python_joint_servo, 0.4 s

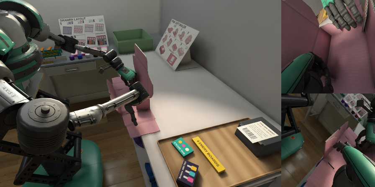R joints 65 50 -81 88 108 -63 -79, 442 -149 804, 1 0 -100, -25 97 0, 96, tips 15 -36 106, 21 131 106, 4 130 108, -12 131 105, -31 125 83. L joints 42 40 -58 102 42 -48 -6, 513 71 807, 23 7 -97, -57 82 -8, 0, tips 16 -36 105, 20 -50 107, 6 -46 61, -10 -44 55, -22 -42 50. Torso joints 270. Base. Camera 364 -720 1346, 20 78 -59, 96 -27 -3
right.servo_j([1.141, 0.869, -1.407, 1.543, 1.890, -1.106, -1.377])
right.gripper.move(0.096)
right.move_thumb(0.015, -0.036, 0.106)
right.move_index(0.021, 0.131, 0.106)
right.move_middle(0.004, 0.130, 0.108)
right.move_ring(-0.012, 0.131, 0.105)
right.move_little(-0.031, 0.125, 0.083)
left.servo_j([0.737, 0.695, -1.010, 1.772, 0.731, -0.836, -0.100])
left.gripper.move(0.000)
left.move_thumb(0.016, -0.036, 0.105)
left.move_index(0.020, -0.050, 0.107)
left.move_middle(0.006, -0.046, 0.061)
left.move_ring(-0.010, -0.044, 0.055)
left.move_little(-0.022, -0.042, 0.050)
torso.move(0.270)
base.move(0.000, 0.000, 0.000)

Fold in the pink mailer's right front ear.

right.servo_j([1.200, 0.908, -1.370, 1.627, 1.893, -1.162, -1.269])
right.move_index(0.021, 0.130, 0.107)
right.move_ring(-0.012, 0.130, 0.104)
left.servo_j([0.725, 0.683, -1.026, 1.719, 0.748, -0.808, -0.126])
left.move_thumb(0.019, -0.055, 0.095)
left.move_index(0.022, -0.035, 0.096)
left.move_middle(0.007, -0.045, 0.063)
left.move_ring(-0.011, -0.042, 0.056)
left.move_little(-0.021, -0.041, 0.051)
torso.move(0.269)
